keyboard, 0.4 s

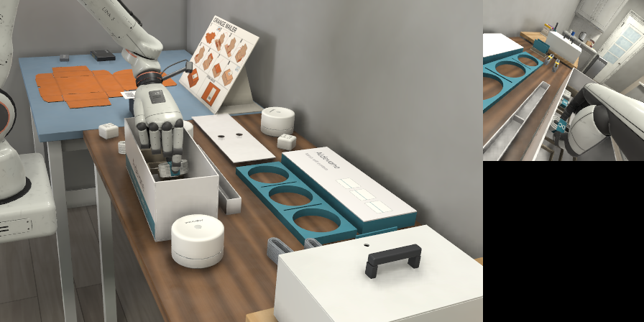R -143 577 1276, 10 99 -3, 33 -7 -94, 13, tips 21 43 176, 21 90 178, 10 63 89, -14 60 80, -31 59 72. Base. Camera 655, 2 41 91, 100 -5 0

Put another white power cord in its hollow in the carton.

> a1 f19 w1 x13
